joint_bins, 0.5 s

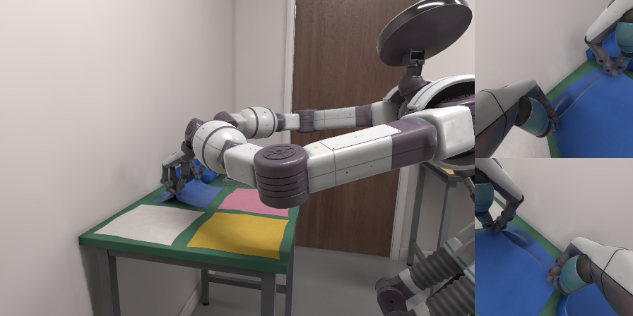R joints 111 37 -81 85 57 -63 43, 916 -125 53, 0 0 -100, 98 18 0, 0, tips 18 56 152, 32 58 153, 6 70 154. L joints 106 32 -74 84 -129 68 -136, 918 77 52, 1 0 -100, -98 17 -1, 0, tips 18 -53 153, 26 -64 155, 6 -67 153. Torso joints 372. Base. Camera 428 1098 413, 24 -95 -21, -97 -25 0

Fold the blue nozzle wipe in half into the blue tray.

133 129 132 131 130 122 127 0 128 128 128 128 128 128 128 128 128 134 129 130 131 130 133 128 1 128 128 128 128 128 128 128 128 128 128 128 128 128
